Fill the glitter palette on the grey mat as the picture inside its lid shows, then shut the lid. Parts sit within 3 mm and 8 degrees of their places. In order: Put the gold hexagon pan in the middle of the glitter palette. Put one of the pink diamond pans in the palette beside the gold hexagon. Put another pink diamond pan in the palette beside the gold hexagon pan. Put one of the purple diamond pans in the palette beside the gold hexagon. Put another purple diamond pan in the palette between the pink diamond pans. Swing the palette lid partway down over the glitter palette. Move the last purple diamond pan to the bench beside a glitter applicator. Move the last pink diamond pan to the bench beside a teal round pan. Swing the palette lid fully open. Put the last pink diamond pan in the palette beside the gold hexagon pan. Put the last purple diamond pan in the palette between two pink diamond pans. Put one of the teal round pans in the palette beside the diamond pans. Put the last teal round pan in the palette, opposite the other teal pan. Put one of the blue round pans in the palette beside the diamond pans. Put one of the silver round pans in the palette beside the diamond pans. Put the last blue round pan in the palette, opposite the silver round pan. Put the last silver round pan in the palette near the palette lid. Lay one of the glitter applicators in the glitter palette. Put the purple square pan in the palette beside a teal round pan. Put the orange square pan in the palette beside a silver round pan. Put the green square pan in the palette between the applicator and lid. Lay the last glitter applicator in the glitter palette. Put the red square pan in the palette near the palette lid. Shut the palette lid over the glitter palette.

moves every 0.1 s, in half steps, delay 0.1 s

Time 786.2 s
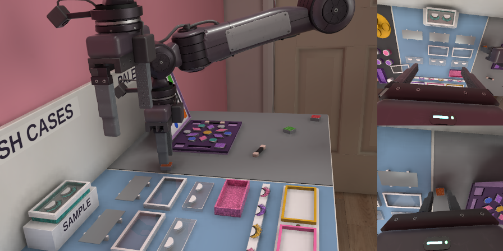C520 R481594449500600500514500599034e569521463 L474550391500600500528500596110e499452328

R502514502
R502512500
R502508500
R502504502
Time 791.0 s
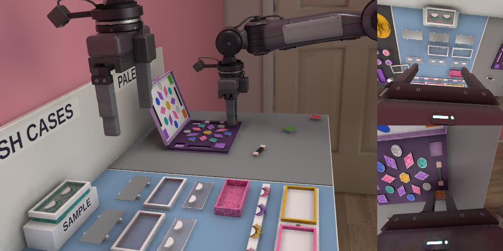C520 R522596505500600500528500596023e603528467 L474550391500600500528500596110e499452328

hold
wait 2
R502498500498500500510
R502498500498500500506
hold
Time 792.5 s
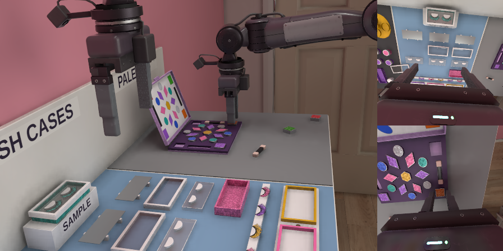C520 R523594505500600501531499595029e603528466 L474550391500600500528500596110e499452328

R599490457503544504500
R614490450501544504500
R611496451501544504500
R593504459502544502500
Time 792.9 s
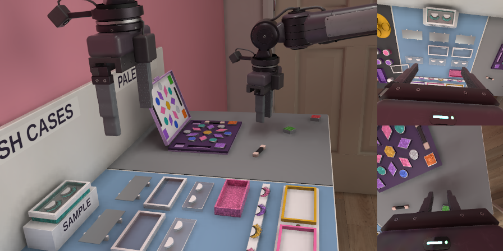C520 R545592496497600502560500580034e623524455 L475550391500600500528500596110e499452328

R563510473502536502500
R537510487500528502500
R515506494500516500500
hold
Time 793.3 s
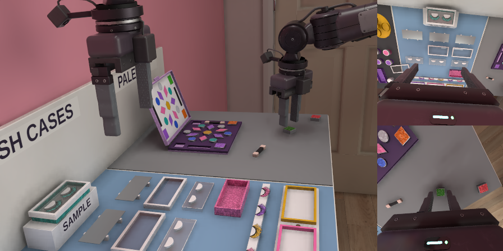C520 R557594490497600504578500563034e637517449 L474550391500600500529500596110e499452328

hold
hold
R504506501
R504514501
R502516502500502502500
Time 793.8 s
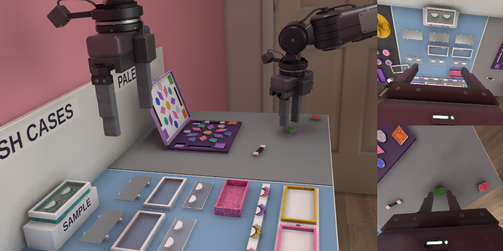C520 R557594490497600504578500562034e638516450 L474550391500600500529500596110e499452328

R502514500e500504512
R502510500500500500500e500504512
R502506500
R502502500
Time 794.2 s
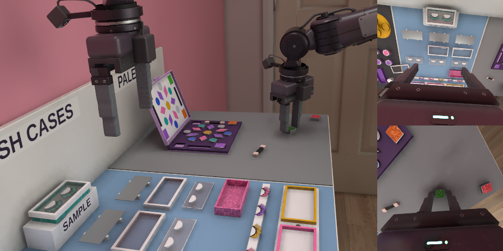C520 R557597490497600504579500562034e638517451 L474550391500600500529500596110e499452328

hold
R502500500500500500484
hold
hold
hold
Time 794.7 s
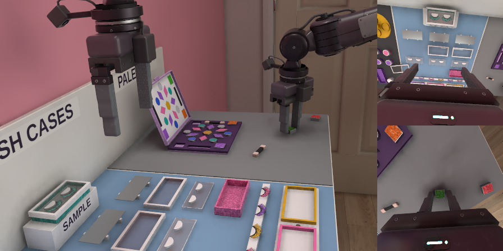C520 R557598490497600504579500562034e638517451 L474550391500600500528500596110e499452328

hold
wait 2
R502498502500500500494
hold
hold
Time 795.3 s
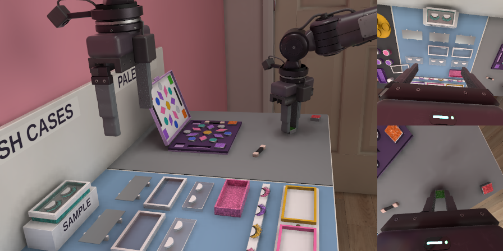C520 R558598490497600504579500562023e638517451 L474550391500600500529500596110e499452328

R502500500
R502498500
R498488500500494500500
R489478506500488500500
R460478515500482500500
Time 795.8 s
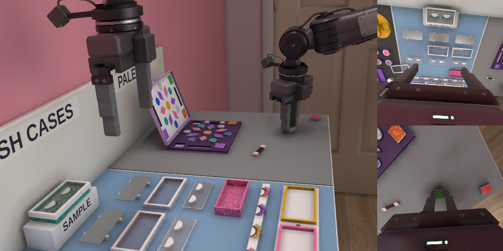C520 R557596490497600504577500564023e638517451 L474550391500600500529500596110e499452328

R431482527500476500500
R408486536500474500500
R393488543500474500500
R389490543500474500500
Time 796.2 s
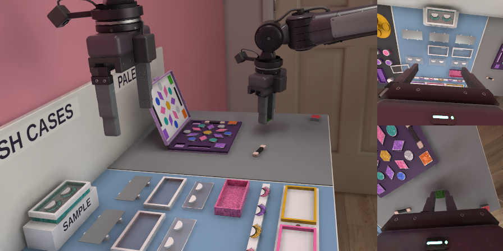C520 R540593497496600503564500577023e626523456 L474550391500600500528500596110e499452328

R389490543500474502500
R391492543500474502500
R392496541500474502500
R402502537500472500500
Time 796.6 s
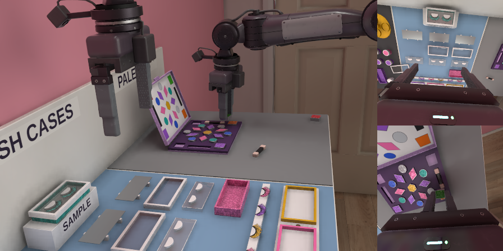C520 R515591506496600502547500588023e602528466 L474550391500600500529500596110e499452328

R418506533500474500500
R444506522500478502500
R469506512500484502500
R489504506500492502500
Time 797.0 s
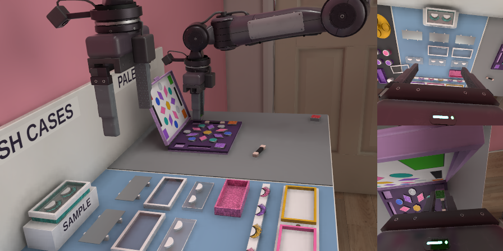C520 R499593512496600501531500595023e585526476 L474551391500600500529500596110e499452328

hold
hold
hold
R502504498500498500500
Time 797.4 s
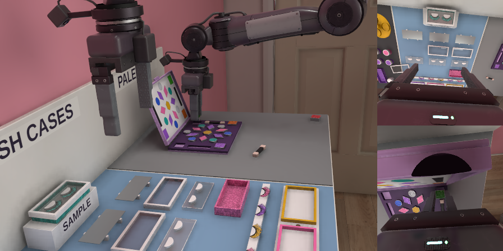C520 R498593513495600501529500596023e583525478 L474550391500600500528500596110e499452328

R502510498
R504510499
R504510499
R502510498
